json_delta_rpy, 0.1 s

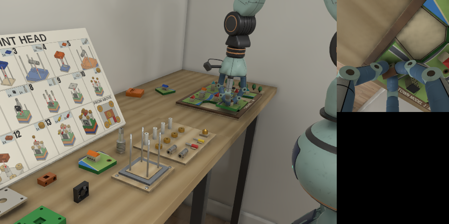R 314 -130 49, 0 -1 -100, 18 -98 1, 13, tips 0 -16 146, 11 6 146, -13 7 146. Base. Camera 10 850 380, 45 -82 -36, -86 -50 7

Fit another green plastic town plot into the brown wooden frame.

{"arm": {"grip": 0.00}}
